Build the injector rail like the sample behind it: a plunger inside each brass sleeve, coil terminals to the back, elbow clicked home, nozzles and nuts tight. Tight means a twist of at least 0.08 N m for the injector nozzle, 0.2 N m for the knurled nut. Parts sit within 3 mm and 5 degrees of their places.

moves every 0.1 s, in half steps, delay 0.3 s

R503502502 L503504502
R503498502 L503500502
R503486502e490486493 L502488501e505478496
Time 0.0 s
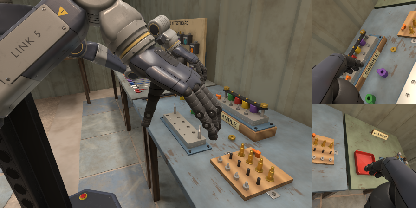C524 R509543323500600500598500479096t515488623i521606624m504606625r487607622l472604602e434535289 L529557432500600500402500521096t515512623i521394624m504394625r487393622l472396602e469556488

R503472502e489470494 L503472500e505462496
R502460501e490458493 L504460501e506450495
R502452501e492454494 L503452502e511446496
R504452501e492454494 L503452502e511448496
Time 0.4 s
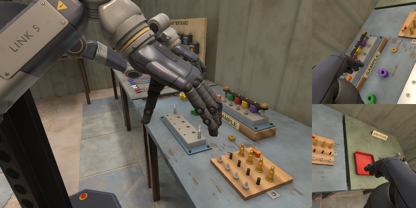C524 R509539323500600500598500479096t515488623i521606624m504606625r487607622l472604602e434531289 L530553432500600500402500521096t515512623i521394624m504394625r487393622l472396602e469553488

R503460502e492460494 L503460502e508452496
R503466502e490464493 L503466502e505456496
R503466502e488464493 L503468502e505456496
R504464501e488462493 L502466501e505456496
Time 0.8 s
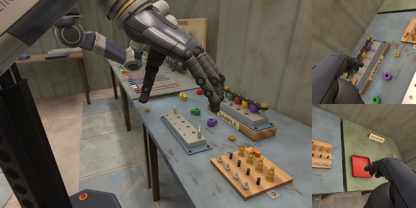C524 R509528323500600500598500479096t515488623i521606624m504606625r487607622l472604602e434521290 L530542432500600500402500521096t515512623i521394624m504394625r487393622l472396602e470543488

R504464501e488462493 L502466501e505454496
R503464502e488462493 L503464502e505454496
R503470502e486466492 L503470502e502458497
R503482502e486478492 L503484502e501470498
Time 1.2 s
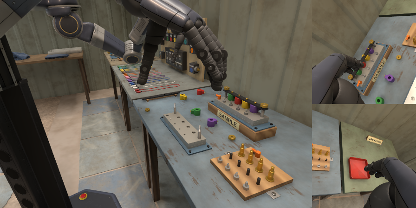C524 R509519323500600500598500479096t515488623i521606624m504606625r487607622l472604602e434512290 L529534432500600500402500521096t515512623i521394624m504394625r487393622l472396602e470534488

hold
L504504501
hold
hold
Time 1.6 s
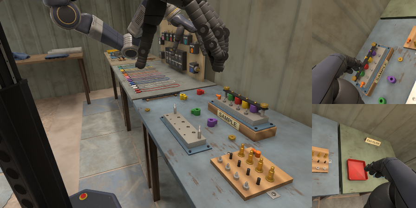C524 R509515323500600500598500479096t515488623i521606624m504606625r487607622l472604602e434507289 L529529432500600500402500521096t515512623i521394624m504394625r487393622l472396602e469529488

hold
R502502501 B500500503
B502498512
B504496525
B506494539
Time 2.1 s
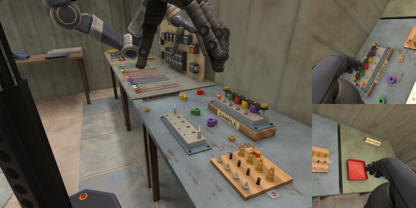C524 R509515323500600500598500479096t515488623i521606624m504606625r487607622l472604602e434507290 L529529432500600500402500521096t515512623i521394624m504394625r487393622l472396602e469529488

B508493551
B510492561
B511491567
B512491571
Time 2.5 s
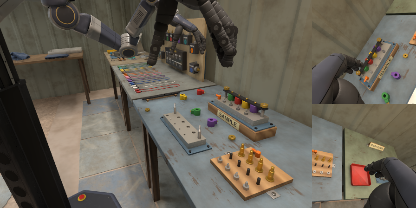C524 R517515332500600500599500487096t515488623i521606624m504606625r487607622l472604602e448507293 L528529442500600500401500512096t515512623i521394624m504394625r487393622l472396602e461529494

B513491572
B513491571
B512491567
B510492561
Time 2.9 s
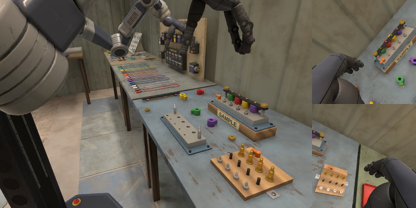C524 R532514358500600500600500509096t515488623i521606624m504606625r487607622l472604602e475507305 L520529468501600500400501491096t515512623i521394624m504394625r487393622l472396602e446528504

B508493551
B505494540
B503496527
B501499512
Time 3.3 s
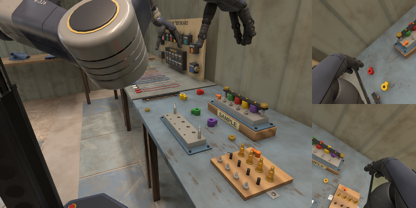C524 R545515383500600500596500528096t515488623i521606624m504606625r487607622l472604602e496508319 L511530489500600500404500472096t515512623i521394624m504394625r487393622l472396602e432528509

hold
hold
hold
R506504499 L504504501
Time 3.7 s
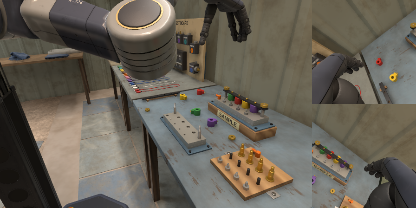C524 R546515392500600500594500534096t515488623i521606624m504606625r487607622l472604602e500508323 L505529495500600500406500466096t515512623i521394624m504394625r487393622l472396602e427528510

Ri499500500m500496500
Ri497500500m500476497r500484501l500495502
Ri496500500m501449480r500456492l502471507
Ri495500500m502444456r502437465l506442492
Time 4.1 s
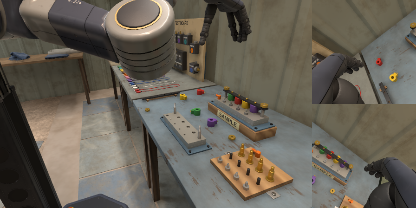C524 R546515392500600500594500534096t515488623i521606624m504606625r487607622l472604602e500508323 L506530495500600500406500466096t515512623i521394624m504394625r487393622l472396602e427528510

Rm502464456r503451448l507441464
Rm501486472r503476456l505465455
Rr501496478l501492466
Rm500499495l500500485
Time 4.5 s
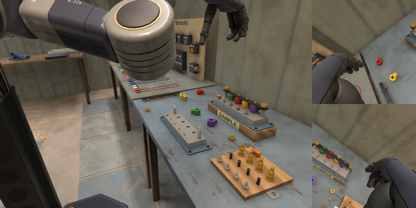C524 R546515392500600500594500534074t515488623i516605624m505549596r488551603l475560605e500508323 L505530495500600500406500466096t515512623i521394624m504394625r487393622l472396602e427528510

Rr500501496l501500494
hold
R504500495500496500500t500506502i500488502l500500499 L499498502t500494501i500506501m500507500r500507500l500505503
R501492481500490500500t500512502i500483502m500500499 L487490508500502500500t500489501i500512501m500512500r500512500l500509505
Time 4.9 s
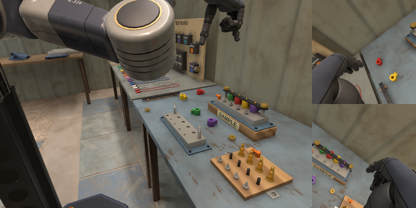C524 R546515392500600500594500534072t515488623i515605624m506544577r490540569l478539562e500508323 L506530495500600500406500466096t515512623i521394624m504394625r487393622l472396602e427528510

R499494457500478500500t500511501i500484501 L467486518500506500500t500489501i500513501m500512500r500512500
R499514424500458500500t500511500i500489500 L441492533500510500500t500487500i500512500m500512500r500512500l501510504
R497536403502446501500t500509500i500489500 L415508544500512500500t500488500i500511500m500512500r500512500l501510503
R498552402502448501500t500510500i500488500 L399528552499514502500t500488500i500511500m500512500r500512500l501509502
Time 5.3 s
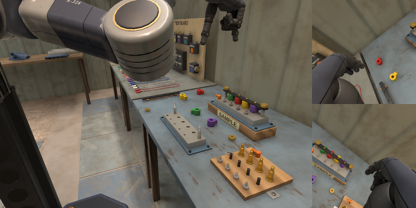C524 R546514389500600500592500539057t515496625i515592626m506544575r490540567l479539560e498509319 L503528497500600500406500467086t515504624i521404626m504402625r488402622l472402606e424528511

R499560420500456500500t500511500i500489500e436548448 L399548552499516502500t500487500i500511500m500512500r500512500l500513501
R501564451500472500500t500509500i500488500 L413562547499514502500t500498500i500503500m500504500r500506500l500506500
R504564478499486502500t500509500i500489500 L434564538499510502500t501485498i500507499m500504499r500505500l500506500e412554457
R505564494t500509500i500494500 L462548524499506502500t500498500i500505500m500505500r500504500l500503500e439536465
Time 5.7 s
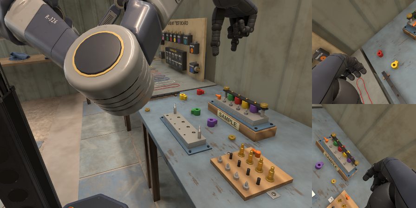C524 R544522369500600501572500569039t515507625i515578626m506544574r490540567l479539560e486520308 L483531506500600500403500476058t515490624i521417626m504417625r488416622l473414609e405538510

R507564498t500510500i500496500 L484530511t500497500m500505500r500504500e465522477
R506564499t500511500 L498514503502502501500t500496500i500503500m500501500
R506564499t500508498i501489497m500500499r500500499l500500499 Lt501478495i500511498m500505499
R503562500t500502500i500499500m500500501l501500500 Lt500498500i500502500m500501500
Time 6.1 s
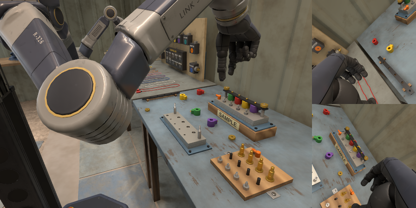C524 R544535365500600500565500576022t515518625i515568626m506544574r490540567l479539560e481528307 L470542513500600500401500483041t516480624i521425625m504423625r488423622l473422609e393546503

R503562500t500502500 Lt499505501i500497500
R504562501i499505501m500500501e459532495
R504562501
R503564500
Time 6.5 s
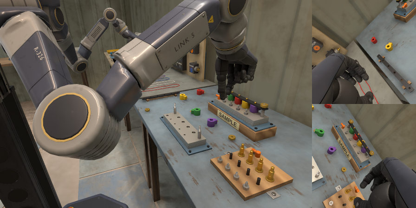C524 R544548365499600500565500576011t515527624i516562625m506544574r490540566l479539559e476536309 L470543513500600500401500484027t516471623i521431625m504427625r488425622l473423609e393546503

R503564500
R504562501
R504562501
R506564499
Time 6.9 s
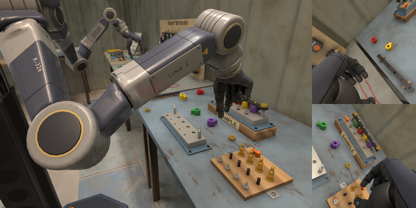C524 R544561365499600500565500576012t515528625i515565625m506544575r490540566l479539560e470542310 L470543513500600500401500484039t515480624i521425625m504426625r488425622l473423609e393546503

R504564498e460526503
R504564498e462524501
R503564500
R504562501
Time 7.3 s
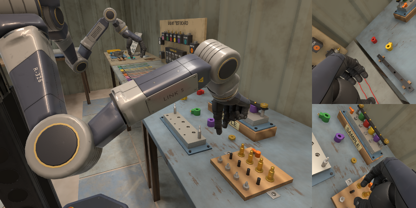C524 R544574365499600500565500576012t515528625i515565625m506544575r490540566l479539560e466547313 L470543513500600500401500484039t515480624i521425625m504426625r488425622l473423609e393546503

R504558501
R504546501
R503530500
R503516500
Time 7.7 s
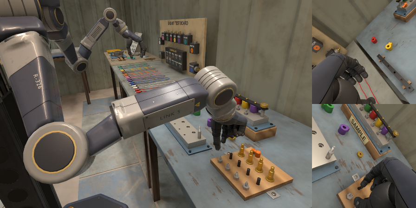C524 R544587365499600500565500576012t515528625i515565625m506544575r490540566l479539560e463550315 L470543513500600500401500484039t515480624i521425625m504426625r488425622l473423609e393546503

hold
hold
hold
hold
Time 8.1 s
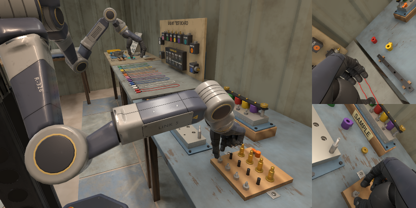C524 R544592365500600500565500576012t515528625i515565625m506544575r490540566l479539560e462551316 L470543513500600500401500484039t515480624i521425625m504426625r488425622l473423609e393546503

L504502501
R507506500 L506504502
R508508499
L506504499
R506504499
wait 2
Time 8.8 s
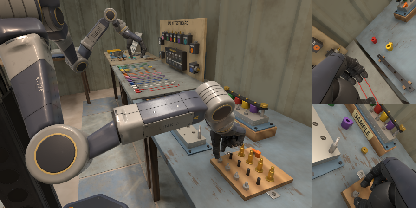C524 R545593365499600500565500576012t515528625i515565625m506544575r490540566l479539560e462551317 L470543514500600500401500484039t515480624i521425625m504426625r488425622l473423609e393546503

R506512499500498500500
R508520499
R508526499500498500500
R506528499
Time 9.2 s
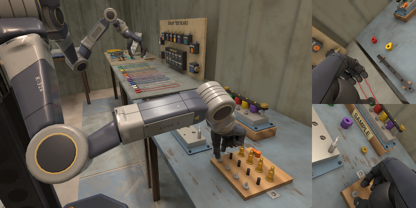C524 R545593365500600500565500576012t515528625i515565625m506544575r490540566l479539560e462551317 L470543513500600500401500484039t515480624i521425625m504426625r488425622l473423609e393546503

R503526500
R503520500
R504512501
R504508501
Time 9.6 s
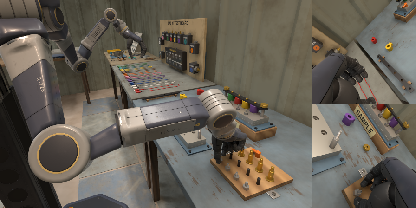C524 R545598364500600500564500577012t515528625i515565625m506544575r490540566l479539560e462552318 L470543513500600500401500484039t515480624i521425625m504426625r488425622l473423609e393546503

hold
hold
Rt500504500i500498500
Rt500506500i500496500
Rt500506500i500496500
